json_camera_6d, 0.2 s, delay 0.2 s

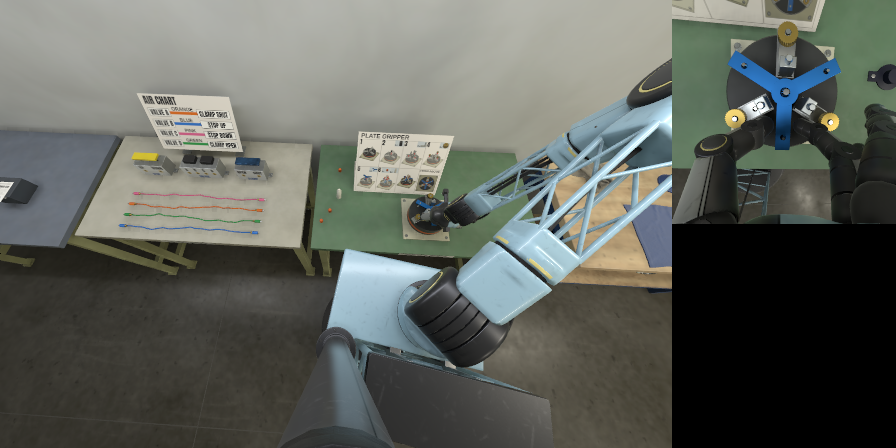R 436 -23 1041, 6 8 99, 100 4 -6, 26, tips 0 -26 175, 30 110 169, 0 23 178, -30 110 169. Camera 1071, 0 -38 -92
{"arm": {"position": [0.436, -0.023, 1.041], "rotation": [0.043, -0.996, 0.081, 0.997, 0.037, -0.064], "gripper": 0.026, "thumb": [0.000, -0.026, 0.175], "index": [0.030, 0.110, 0.169], "middle": [0.000, 0.023, 0.178], "ring": [-0.030, 0.110, 0.169]}}

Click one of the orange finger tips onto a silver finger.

{"arm": {"position": [0.435, -0.024, 1.039], "rotation": [0.043, -0.996, 0.081, 0.997, 0.037, -0.064], "gripper": 0.026, "thumb": [0.000, -0.027, 0.175], "index": [0.030, 0.124, 0.158], "middle": [0.000, 0.024, 0.178], "ring": [-0.030, 0.124, 0.157]}}
